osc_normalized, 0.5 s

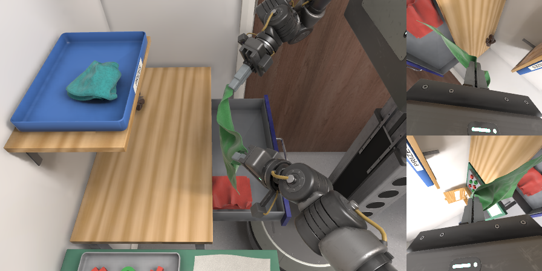R 417 -44 1058, 61 61 -51, -37 -35 -86, 2. L 410 148 990, 50 -66 -56, 61 -18 77, 2. Base. Camera 477 516 1557, 3 -61 -79, -100 -2 -2

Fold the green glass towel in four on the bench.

[-0.008, -0.206, -0.235, -0.018, 0.019, -0.150, 0.99, 0.014, 0.021, 0.012, 0.164, -0.200, 0.056, 0.98, 0.000, 0.000, 0.000]
